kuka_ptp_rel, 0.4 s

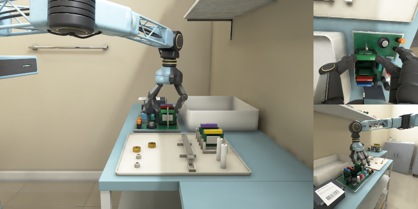R joints 25 87 82 91 94 -83 58, 750 219 86, -3 -1 -100, -99 -12 3, 51, tips 0 -37 175, 30 95 176, 0 37 177, -30 95 176. Torso joints 589. Camera 830 -856 321, -12 97 -20, 99 12 0

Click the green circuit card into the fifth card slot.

PTP_REL {A1 0.26, A2 -0.32, A3 1.10, A4 0.37, A5 0.24, A6 -1.02, A7 0.14}
GRIP(35.6)
SET_thumb({thumb_x 0.0, thumb_y -7.6, thumb_z 3.5})
SET_middle({middle_x 0.0, middle_y 10.9, middle_z 6.8})
SET_torso({t1 -1.0})
